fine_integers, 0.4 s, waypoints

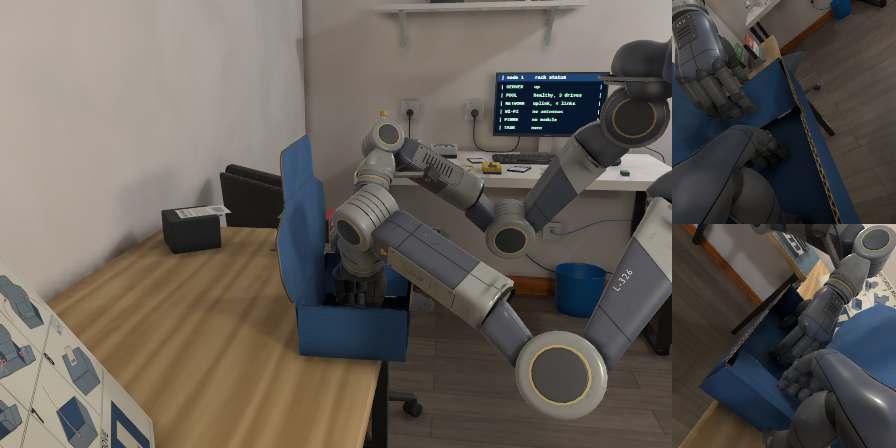R 529 -110 863, 18 3 -98, -3 100 2, 45, tips 15 15 124, 21 74 125, 4 75 125, -12 77 122, -27 80 109. L 502 34 817, 1 0 -100, -19 98 0, 71, tips 15 -4 125, 21 -90 125, 4 -90 125, -12 -93 122, -28 -93 107. Base. Camera 391 929 1238, 17 -95 -27, -98 -17 -1
52929,-10998,86274,-468,29629,369,4497,1526,1495,12442,2098,7446,12531,425,7538,12497,-1228,7723,12157,-2742,7997,10932,50205,3405,81690,-3063,31161,-24,7098,1457,-402,12456,2086,-8980,12540,423,-9021,12484,-1222,-9252,12170,-2769,-9332,10724,0,0,0

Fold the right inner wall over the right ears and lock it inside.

52987,-11525,85027,-454,30325,6,4542,1544,1720,12419,2097,7901,12573,426,7666,12504,-1231,7702,12154,-2742,7890,10933,50046,3615,80734,-3018,31250,86,7217,1491,-439,12469,2048,-9021,12542,429,-9067,12481,-1224,-9220,12113,-2750,-9315,10771,12,1,-6
